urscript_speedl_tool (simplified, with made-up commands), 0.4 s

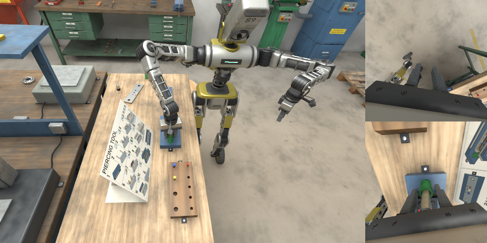R -22 842 681, 0 100 0, -97 0 -24, 43. L 538 677 694, 1 100 0, -67 0 -74, 29. Base. Camera 921, 4 73 69, 100 -5 0

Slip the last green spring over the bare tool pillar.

right: speedl(in_tool([0.001, 0.001, -0.087, 0.00, 0.00, 0.00]), a=5)
right: rq_move(154)
left: speedl(in_tool([0.000, 0.000, 0.000, 0.00, 0.00, 0.00]), a=5)
left: rq_move(189)
set_base([0.000, 0.000, 0.000])
